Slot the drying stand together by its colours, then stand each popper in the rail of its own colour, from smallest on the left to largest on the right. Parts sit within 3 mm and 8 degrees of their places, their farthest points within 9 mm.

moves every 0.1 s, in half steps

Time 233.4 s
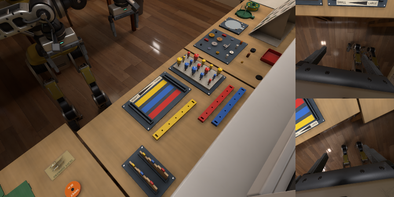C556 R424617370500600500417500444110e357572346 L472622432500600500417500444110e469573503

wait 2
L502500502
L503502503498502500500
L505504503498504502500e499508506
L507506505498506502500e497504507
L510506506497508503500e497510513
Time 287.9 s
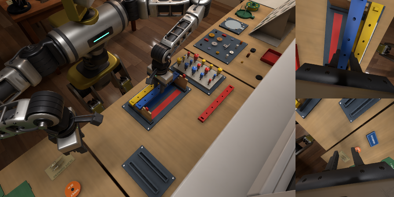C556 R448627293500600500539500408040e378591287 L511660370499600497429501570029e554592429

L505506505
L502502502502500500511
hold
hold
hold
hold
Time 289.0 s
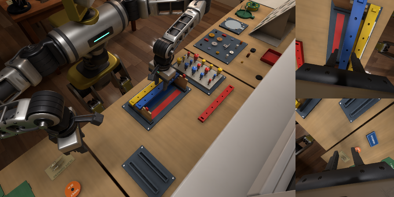C556 R448627294500600500539500408040e378591287 L514653370500600498429501570040e554589430

L576488492
L600504489
L608514489502500500500e502506528
L608518489e501508516
L608518487e501512506
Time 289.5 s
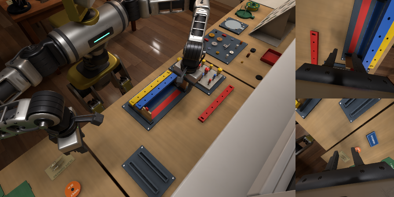C556 R448627293500600500539500408040e379592287 L542655367499600499429500570045e554590438

L608522489e502514498
L606524489e501512494
L604524488500502498500
L602524488
L598524489
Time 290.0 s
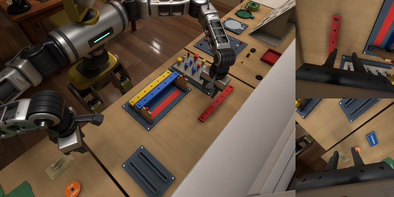C556 R448627294500600500539500408040e379592287 L571662365499600499429500571045e555594435

L590528489502500498500
L574530490
L543534493
L515534495
L502522498
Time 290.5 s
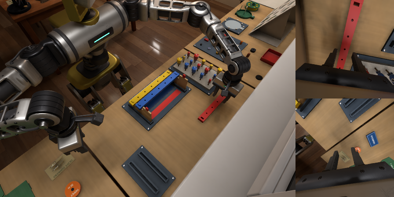C556 R448627294500600500539500408040e379592287 L584670363500600500429500571045e554600427

hold
L500502498500500500500
hold
hold
hold
L498516500
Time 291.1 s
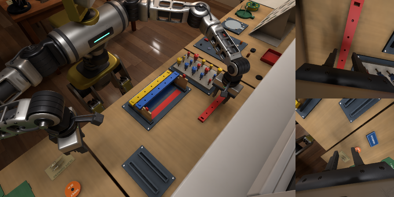C556 R448627294500600500539500408040e379592287 L584671363500600500429500571045e554601427

L498534500
L500540500e498512490
L500536500
L500522498
hold
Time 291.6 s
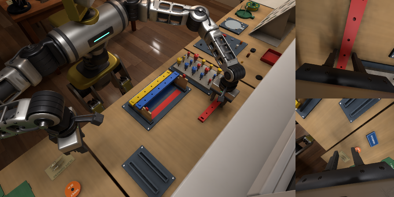C556 R448627294500600500539500408040e378591287 L584679363500600500429500571045e553604425

hold
L500500500500500500472
hold
hold
hold
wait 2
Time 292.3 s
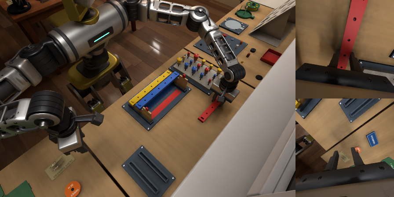C556 R448627294500600500539500408040e378591287 L584679363500600500429500571029e553604425

L500480500
L496460501
L473446500
L447442499
L426442500
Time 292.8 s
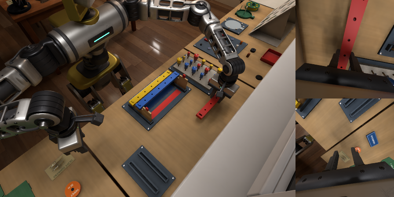C556 R448627294500600500539500408040e378591287 L578669363500600500429500571029e554599429

L412448499e502468528
L404452500e500466520
L400452499e499470515
L400454499500498502500e498476502
L402456499e497474497
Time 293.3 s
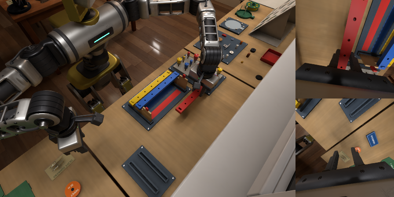C556 R448627294500600500539500408040e379592287 L552655362501600500429501570029e554591434

L402458499
L402460499
L403464498
L410470499
L430484499
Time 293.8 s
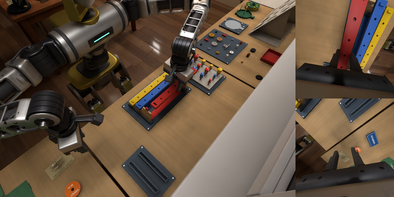C556 R448627294500600500539500408040e379592287 L526645362500600500429500570029e553585429

L453502500
L475518499e497500486
L494524499
L500516500
hold
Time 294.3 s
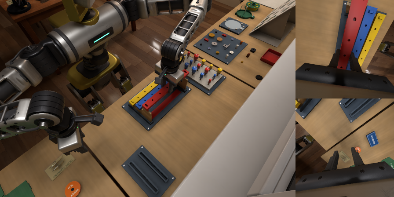C556 R448627294500600500539500408040e379592287 L519648362500600500429500570029e552585426

hold
hold
hold
L500500498497498503500
L500502498
L500506500
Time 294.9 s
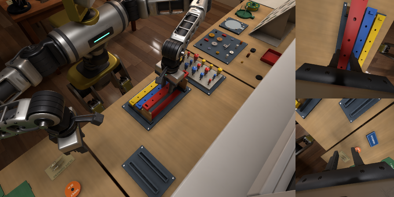C556 R448627294500600500539500408040e379592287 L519649362499600498428500569029e553586426

L500508502
L502504502
L502502502
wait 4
L500502502
L500504502500500500500
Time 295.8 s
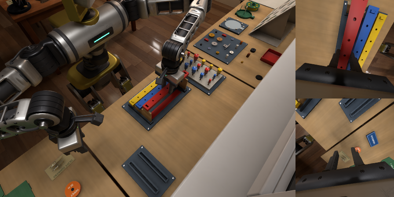C556 R448627294500600500539500408040e379592287 L519649362499600499428500569029e553586427

L500506502502500498500
hold
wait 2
L500502500
L500506500
L500512500
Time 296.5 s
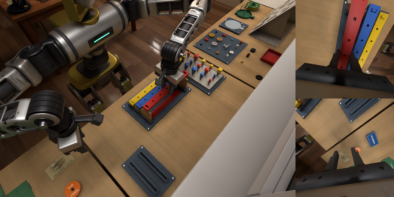C556 R448627294500600500539500408040e379592287 L519650362500600500428501570029e553586426

L500516500
L500516500
L502516502
L502516502
L502518500
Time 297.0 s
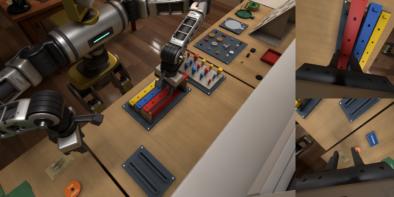C556 R448627294500600500539500408040e379592287 L519653362500600500428500570030e553588426

L502518500
L502514500
hold
hold
L500506500
L500502500500500500510
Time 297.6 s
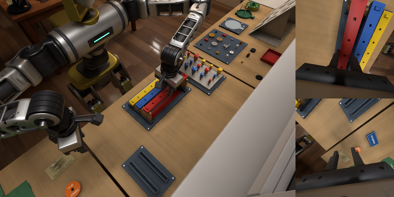C556 R448627294500600500539500408040e379592287 L519654362500600500428500569029e553588425

hold
L500500500
hold
hold
hold
L500482500
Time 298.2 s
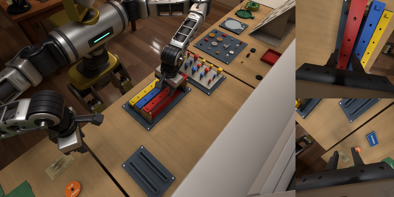C556 R448627294500600500539500408040e379592287 L519654362500600500428500569039e553588425

L500464498
L491456496
L477458491500500500467
L449474480e485476458
L424494469e477482433
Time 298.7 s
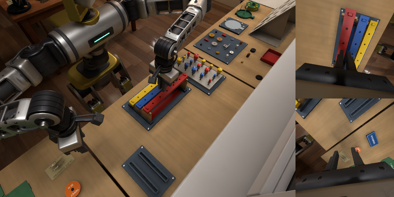C556 R448627294500600500539500408040e379592287 L511645359500600500428500570003e551583421

L413510466e473494422
L415518465e468502421
L428524471e469510431
L446530479e474514448
L471534488e485514470
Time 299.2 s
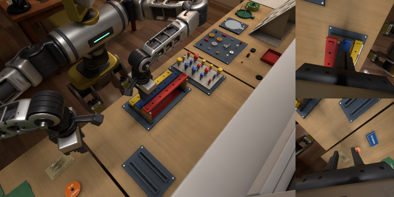C556 R448627293500600500539500408040e379592287 L492651351500600500428500570003e543584402

L491532496
L500524500
L500514500
L500510500
L500510502
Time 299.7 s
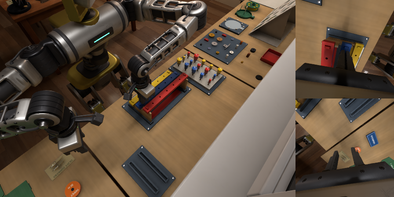C556 R448627294500600500539500408040e379592287 L492656351500600500428500569003e543587400

L502510502
L502508500
L500508498
L500510500
L500508500
L500506500
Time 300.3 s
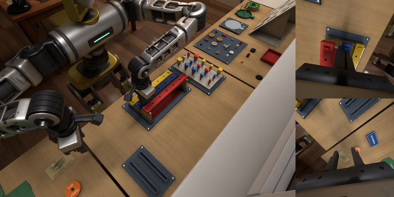C556 R448627294500600500539500408040e379592287 L492658351500600500428500569003e543588400

L500498500
L500488500
L500472500
L500462500
L500474500
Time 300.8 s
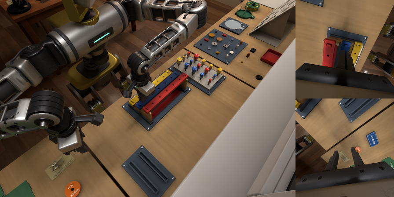C556 R448627294500600500539500408040e379592287 L492652351500600499428500569003e543585401

hold
hold
hold
L500486500
L500470500
L502464500
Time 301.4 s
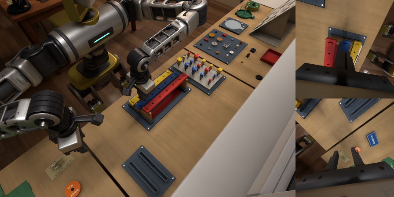C556 R448627294500600500539500408040e379592287 L492649351500600500428500569003e543583401

L500468500
L500480500
hold
hold
hold
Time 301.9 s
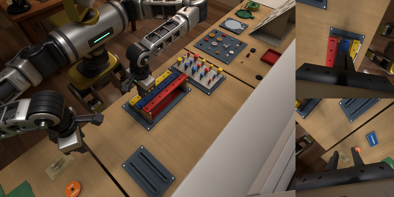C556 R448627294500600500539500408040e379592287 L492644351500600500428500569003e543581402

B495500505
B484500519
B472499533
R499498504 L499498504 B468499537
B476499527
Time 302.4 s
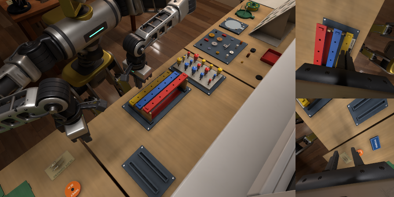C556 R449627303500600500547500412040e381592289 L488644364500600500422500562003e535581417

hold
L501502496
hold
hold
R498498500
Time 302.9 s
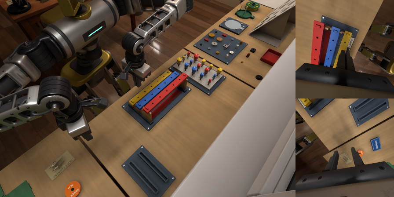C556 R449627303500600500548500412040e381592290 L487644365500600500421500562003e533581421

hold
hold
hold
L508502510500492500500
L521502522500484500500
L534504536500476500500
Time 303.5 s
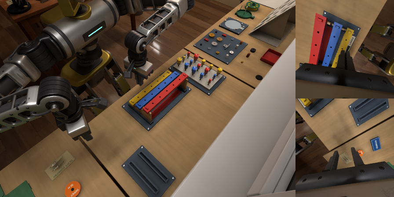C556 R449627303500600500548500412040e381592290 L490644368500600500417500555003e534581424

L543506546500468500533
L546506551500462500500
L548506553500462500500
L548508553500462500500
L548508553500462500500e507500572
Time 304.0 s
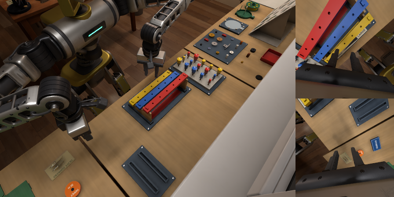C556 R449627303500600500548500412040e381592290 L502646381500600499403500526036e539583443

L548506553502462500500
L548506553502462500500
L548506553500462500500
L550506553500464500500
L548506551500464500500
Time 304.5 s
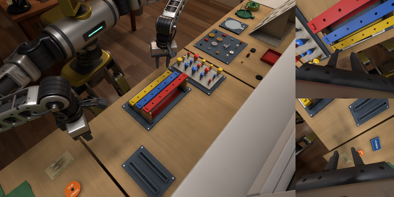C556 R449627303500600500548500412040e381592290 L516648396500600499401500490036e539585464

L548508551502462500500
L548508551502464500500
L547508549500464500500e481508562
L546508549500464500500
L546508549500464500500
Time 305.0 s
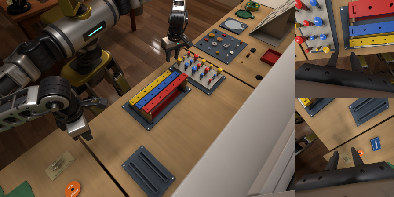C556 R449627303500600500548500412040e381592290 L530650411500600499412500453036e534589482

L545510548500466500500
L543512546502466500500
L540514544502468500500
L537518539500472500500
L524526525500482500500
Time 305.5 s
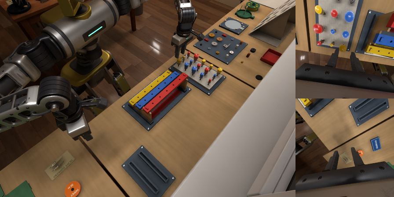C556 R449627303500600500548500412040e381592290 L541654423500600500430500429036e528593494

L508532510
L502522500
hold
L500500500
hold
hold
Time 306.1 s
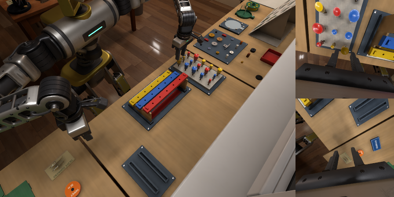C556 R449627303500600500548500412040e381592290 L541658424500600500430500428036e528594494

L500510500
L500522500
L500528500
L500526500
L500514500
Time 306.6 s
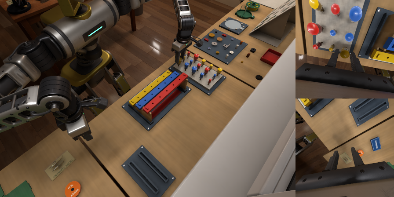C556 R449627303500600500548500412040e381592290 L541663424500600500430500428036e528596494

L500504500
hold
L500500500500500500485
hold
hold
L500500500500500500492
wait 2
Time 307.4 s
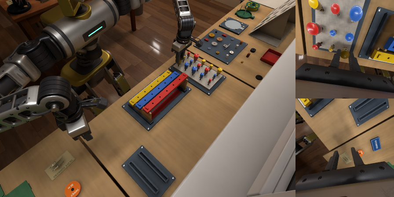C556 R449627303500600500548500412040e381592290 L541664424500600500430500428026e528596494

L500482500
L498462498
L492446492e500478498
L481440480e507476486
L462448457e519478467
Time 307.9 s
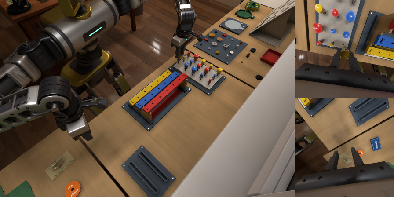C556 R449627303500600500548500412040e381592290 L539653421500600500430500428026e529592493

L444460441e529474445
L436470430e532470432
L433478427
L432484425
L432486425
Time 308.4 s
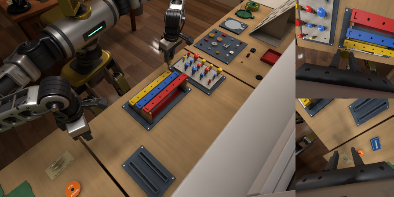C556 R449627303500600500548500412040e381592290 L522645403500600500430500428026e537585473

L431488425
L431490425e507472398
L433492427
L435492428
L433494429
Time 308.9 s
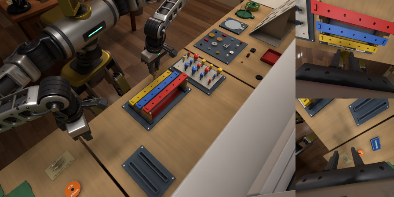C556 R449627303500600500548500412040e381592290 L503642382500600500430500428026e538578444

L435498428
L438502430
L441506435e468492417
L457516454
L474526473
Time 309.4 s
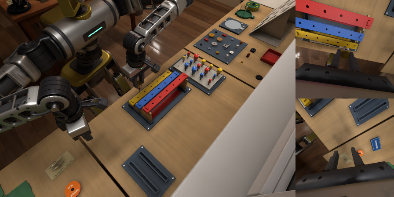C556 R449627303500600500548500412040e381592290 L487644364500600500430500428026e531577420

L489530488
L497528497
L502516500
hold
hold
